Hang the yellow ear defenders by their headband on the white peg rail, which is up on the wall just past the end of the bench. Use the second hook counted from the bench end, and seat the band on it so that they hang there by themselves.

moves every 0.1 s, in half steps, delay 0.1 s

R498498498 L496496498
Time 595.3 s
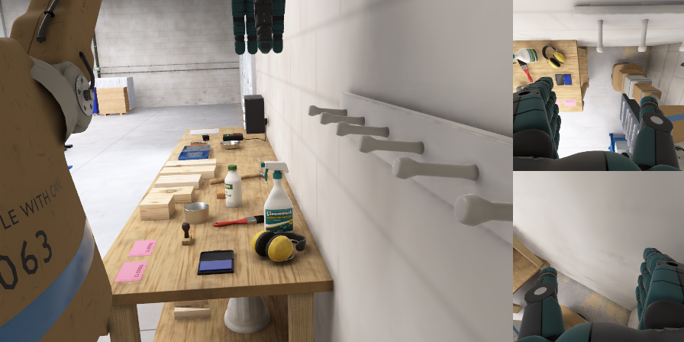C514 R517634283570550551551513415156t500404681i543593684m514593684r486593684l457593684e390581249 L500487477500600500505500400156t500597680i543407683m514407683r486407683l457407683e421441463

L498498500
L501502506500498498500
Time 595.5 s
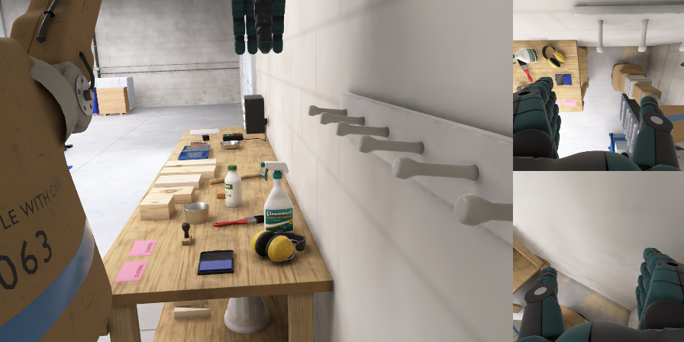C514 R517634283570550550551513415156t500404681i543593684m514593684r486593684l457593684e390581249 L500487478500600500505500400156t500597680i543407683m514407683r486407683l457407683e421441463

L506506519499494494500
L510512533497490492500
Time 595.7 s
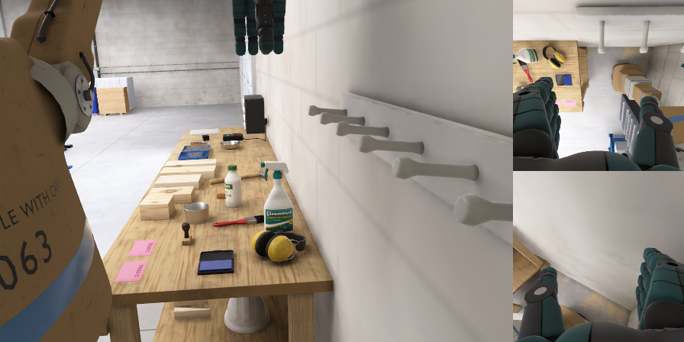C514 R517634283570550550551513415156t500404681i543593684m514593684r486593684l457593684e390581249 L501487479501600500506500400156t500597680i543407683m514407683r486407683l457407683e421441463

L517522548497486490500
L521532561497484488500
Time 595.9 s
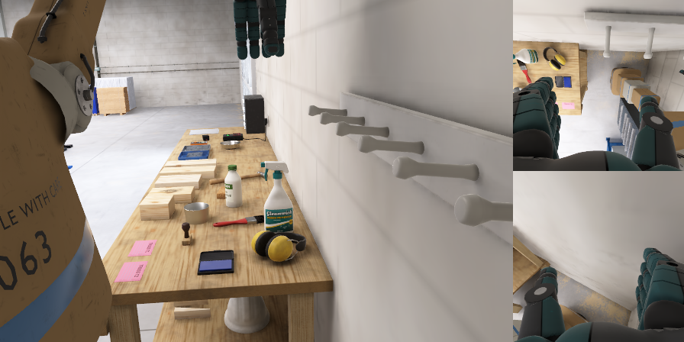C514 R517634283570550551552513415156t500404681i543593684m514593684r486593684l457593684e390581249 L502489484505600499511498401156t500597680i543407683m514407683r486407683l457407683e421444466

L520540571497482488500
L520546575497478488500
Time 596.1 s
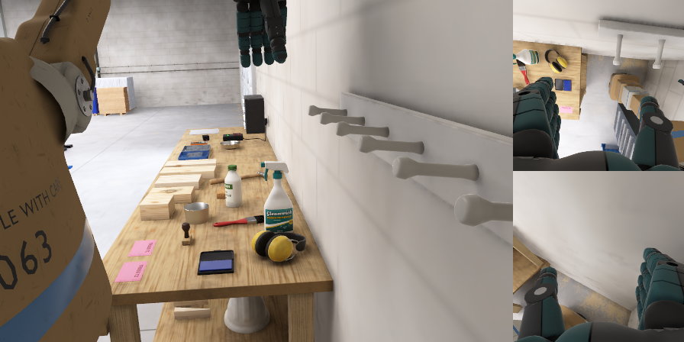C514 R517634283570550551552513415156t500404681i543593684m514593684r486593684l457593684e390581249 L505494491510599497517496402156t500597680i543407683m514407683r486407683l457407683e422448470

L518550572497478488500
L514554570499478488500
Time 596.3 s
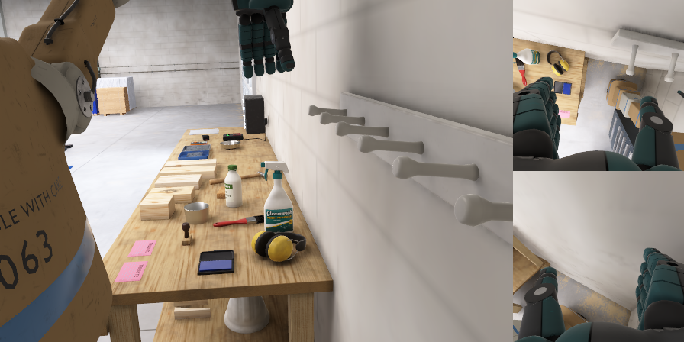C514 R517634283570550550552513415156t500404681i543593684m514593684r486593684l457593684e390581249 L508499500514599497525493403156t500597680i543407683m514407683r486407683l457407683e422453474

L508556569499478490500
L507560567499478492500
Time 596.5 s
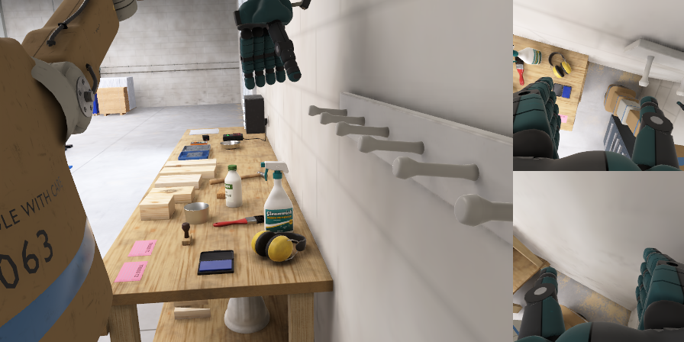C514 R517634283570550550552513415156t500404681i543593684m514593684r486593684l457593684e390581248 L509506508519598497533491406156t500597680i543407683m514407683r486407683l457407683e423459479

L503564565501478494500
L499566562503480494500e500568532
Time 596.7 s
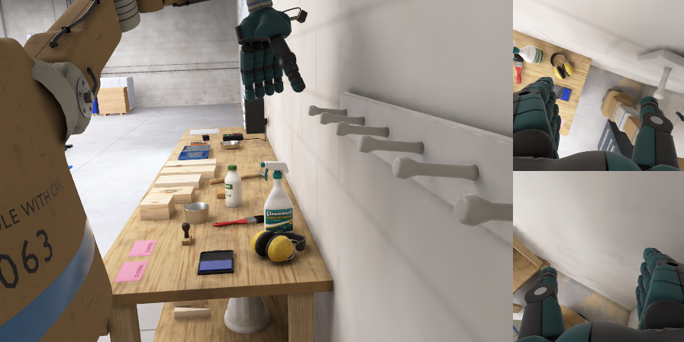C514 R517634283570550550551513415156t500404681i543593684m514593684r486593684l457593684e390581248 L510513516521598497540489409156t500597680i543407683m514407683r486407683l457407683e423465482

L497568560503480494500
L496572556502480496500e501540512
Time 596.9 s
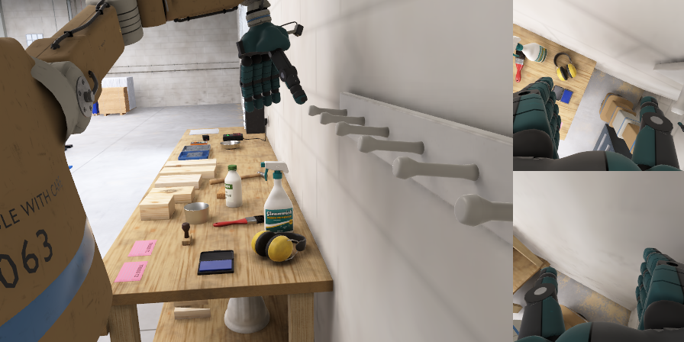C514 R517634283570550551552513415156t500404681i543593684m514593684r486593684l457593684e391581248 L511521523524597499547488412156t500597680i543407683m514407683r486407683l457407683e423472485

L490574553502480496500e499530510
L488574549504480496500e498550518
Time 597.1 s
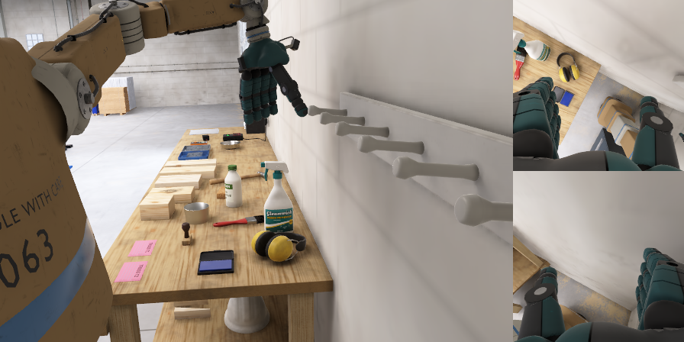C514 R517634283570550550551513415156t500404681i543593684m514593684r486593684l457593684e391581248 L510530530525597501553487416156t500597680i543407683m514407683r486407683l457407683e423476487

L485576547504480498500
L485578545504482498500
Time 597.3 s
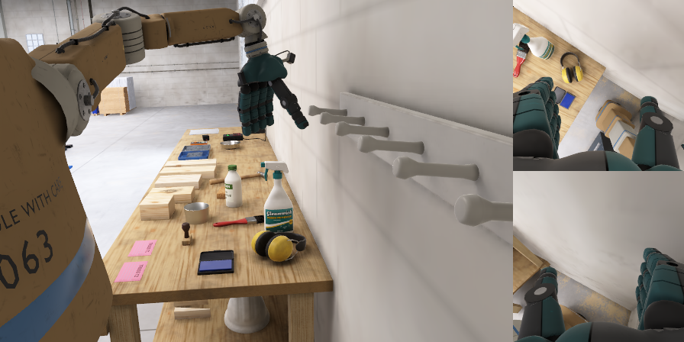C514 R517634283570550550551513415156t500404681i543593684m514593684r486593684l457593684e391581248 L509539536525597503559487420156t500597680i543407683m514407683r486407683l457407683e423481489

L481580542506484501500
L480582538506484501500
